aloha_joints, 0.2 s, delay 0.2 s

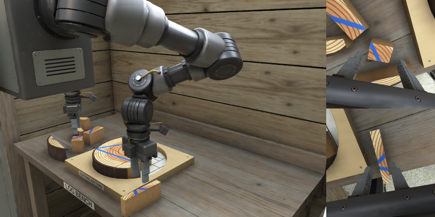R joints 73 18 -128 133 -67 -41 26, 256 -185 110, 0 0 -100, -7 -100 -1, 37. L joints 78 50 -122 120 -56 -27 -65, 347 330 110, 0 0 -100, -63 -78 0, 73. Torso joints 944. Base. Camera -260 -764 556, 70 65 -29, 68 -73 -1
[1.359, 0.871, -2.135, 2.102, -0.973, -0.469, -1.126, 0.67, 1.281, 0.308, -2.236, 2.325, -1.168, -0.712, 0.462, 0.34, 0.944, 0.000, 0.000, 0.000]

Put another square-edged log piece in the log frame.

[1.356, 0.879, -2.137, 2.103, -0.971, -0.468, -1.124, 0.67, 1.279, 0.309, -2.240, 2.327, -1.170, -0.716, 0.465, 0.34, 0.944, 0.000, 0.000, 0.000]
